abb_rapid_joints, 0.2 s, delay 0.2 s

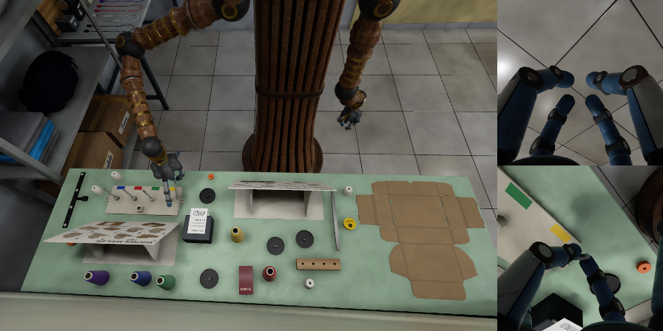R joints 91 72 -117 105 63 -70 -69, 473 -547 851, 0 0 -100, -4 100 0, 4, tips 0 -11 179, 135 0 167, 0 13 179, -135 0 167. L joints 91 -1 50 50 1 -50 -51, -178 441 426, 0 0 -100, 0 -100 0, 30, tips 0 24 178, 25 0 179, 0 -25 179, -25 0 179. Torso joints 475. Base. Camera 977 -105 1975, -46 -7 -89, -6 100 -5
T_ROB_R: MoveAbsJ [91.5,71.5,-117.4,105.1,63.5,-70.3,-69.3], vmax, fine, tool0;
T_ROB_R: g_MoveTo 4.3;
T_ROB_R: Set_thumb [0.0,-11.3,179.2];
T_ROB_R: Set_index [135.0,0.4,166.7];
T_ROB_R: Set_middle [0.0,12.7,179.3];
T_ROB_R: Set_ring [-135.1,0.0,166.6];
T_ROB_L: MoveAbsJ [91.3,-0.7,49.5,50.4,0.5,-50.0,-51.2], vmax, fine, tool0;
T_ROB_L: g_MoveTo 29.5;
T_ROB_L: Set_thumb [0.0,24.4,178.4];
T_ROB_L: Set_index [24.6,0.0,178.7];
T_ROB_L: Set_middle [0.0,-24.7,178.8];
T_ROB_L: Set_ring [-24.5,-0.1,178.7];
Set_torso [474.5];
Set_base [0.0,0.0,0.0];

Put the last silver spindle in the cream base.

T_ROB_R: MoveAbsJ [90.2,72.0,-115.9,104.7,64.7,-71.2,-69.3], vmax, fine, tool0;
T_ROB_R: g_MoveTo 0.4;
T_ROB_R: Set_thumb [0.0,-8.2,177.6];
T_ROB_R: Set_index [139.8,0.3,162.1];
T_ROB_R: Set_middle [0.0,8.4,176.7];
T_ROB_R: Set_ring [-135.3,0.0,166.2];
T_ROB_L: g_MoveTo 30.2;
T_ROB_L: Set_thumb [0.0,25.3,178.3];
T_ROB_L: Set_ring [-24.6,-0.1,178.7];
Set_base [0.2,0.0,0.0];
